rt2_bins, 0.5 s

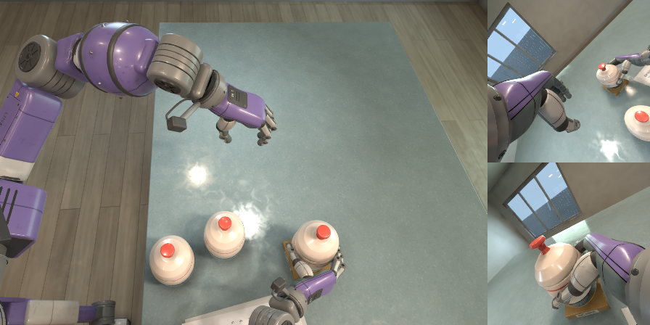R 745 126 98, 16 89 -42, 98 -18 0, 96, tips 15 -12 123, 21 103 125, 4 102 126, -12 99 122. L 579 298 325, 7 11 -99, -99 10 -6, 51, tips 15 -14 124, 21 -80 125, 4 -80 125, -13 -80 122. Camera 509 -81 862, 10 51 -85, 99 -9 6

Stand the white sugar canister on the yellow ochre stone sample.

0 128 127 120 128 128 128 29 128 128 128 128 128 128 128 128 128 128 128 128 128 128 128 128 128 128 118 128 128 128 128 128 128 128 128 128 128 128 128
